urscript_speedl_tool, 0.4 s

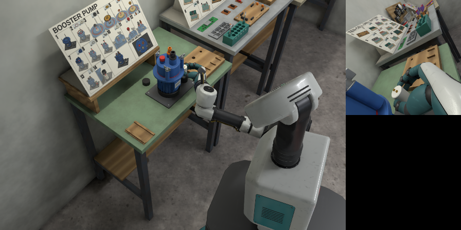R 53 1036 1115, -74 25 62, 65 6 76, 24, tips 16 25 124, 24 64 125, 6 64 125, -10 43 56, -22 42 51. Base. Camera 1898, 0 77 63, 100 0 0

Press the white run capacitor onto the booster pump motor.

speedl(in_tool([-0.023, 0.002, 0.006, 0.00, 0.00, 0.00]), a=5)
rq_move(229)
set_thumb([0.000, 0.000, 0.000])
set_index([0.000, 0.000, 0.000])
set_middle([0.000, 0.000, 0.000])
set_ring([0.000, 0.000, 0.000])
set_little([0.000, 0.000, 0.000])
set_base([0.000, 0.000, 0.000])
